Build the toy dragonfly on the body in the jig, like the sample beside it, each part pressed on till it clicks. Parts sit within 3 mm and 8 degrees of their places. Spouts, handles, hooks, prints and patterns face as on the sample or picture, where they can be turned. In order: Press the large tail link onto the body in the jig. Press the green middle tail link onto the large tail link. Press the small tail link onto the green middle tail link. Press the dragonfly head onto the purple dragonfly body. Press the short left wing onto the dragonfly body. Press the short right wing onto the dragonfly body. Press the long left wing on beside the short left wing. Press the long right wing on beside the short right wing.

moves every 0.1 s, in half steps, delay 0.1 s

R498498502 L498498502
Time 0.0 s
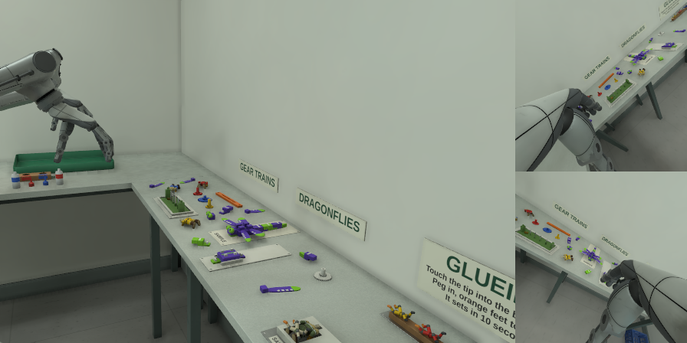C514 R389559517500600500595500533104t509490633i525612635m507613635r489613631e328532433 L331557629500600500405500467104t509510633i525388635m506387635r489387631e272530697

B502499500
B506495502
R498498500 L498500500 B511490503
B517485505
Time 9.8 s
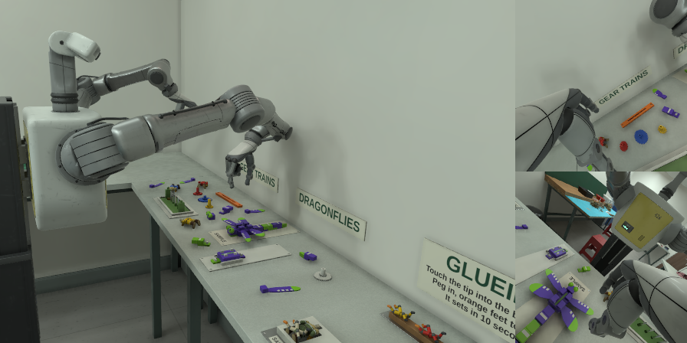C514 R488595595501600498413500451032t513518634i516584636m507547580r489543572e491526531 L433558660500600500415500448073t509510633i516388634m506453580r489456572e329527664

R466534568504580503500
R471534573504580501500
R477532573504580501500
R480534578504580501500
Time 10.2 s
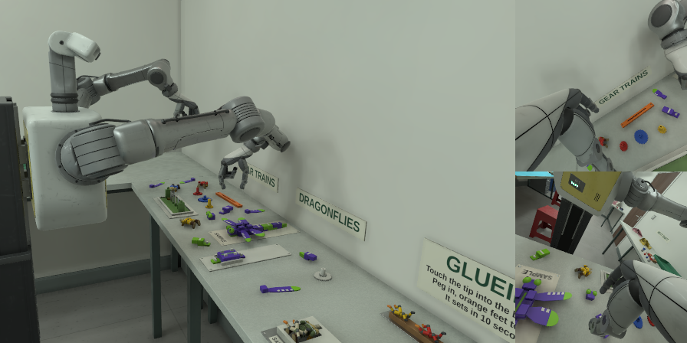C514 R482602611501600498400501507032t513518634i516584636m507547580r489543572e492533533 L434558660500600500415500448073t509510633i516388634m506453580r489456572e329527664

R484538579506580501500
R487546575506576499500
R488554565504568499500
R492554543504546501500
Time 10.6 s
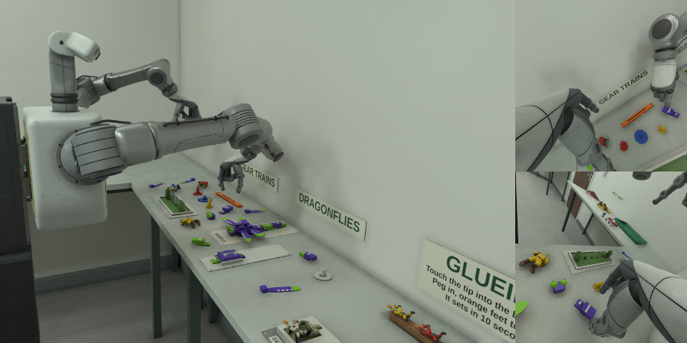C514 R480612627500600498418501557032t513518634i516584636m507547580r489543572e491538535 L434558660500600500415500448073t509510633i516388634m506453580r489456572e329527664

R493544519504522501500
R500526502504508499500
R499510496
hold
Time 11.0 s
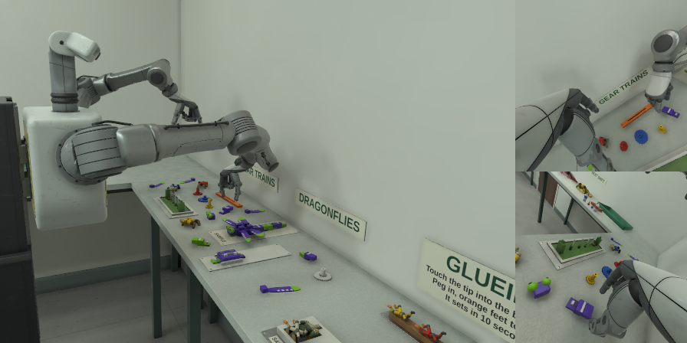C514 R479618630500600499424501565032t513518634i516584636m507547580r489543572e491541535 L434558660500600500415500448073t509510633i516388634m506453580r489456572e329527664

hold
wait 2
L499496496
R499496494 L499496494
hold
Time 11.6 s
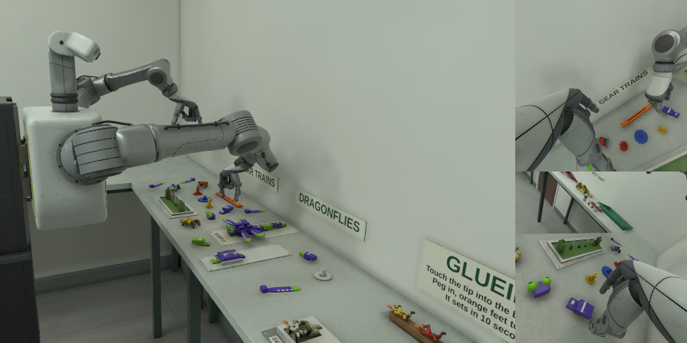C514 R479618630500600500424500565032t513518634i516584636m507547580r489543572e491541535 L433558660500600500415500448073t509510633i516388634m506453580r489456572e329527664

hold
hold
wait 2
R499516496t500501500i500499500
R501534496t501504500i500495500
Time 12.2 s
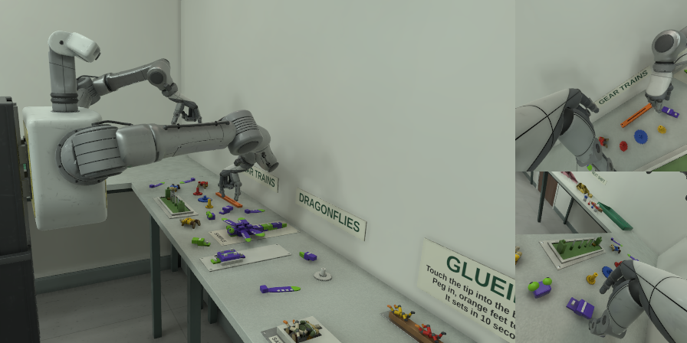C514 R479618630500600500424500565032t513518634i516584636m507547580r489543572e491541534 L433558660500600500415500448073t509510633i516388634m506453580r489456572e329527664

R500542498t501505500
R500540498502500500500i500495500
R496530497t501504500i500495500
R499518496t501503500i500495500m500500501
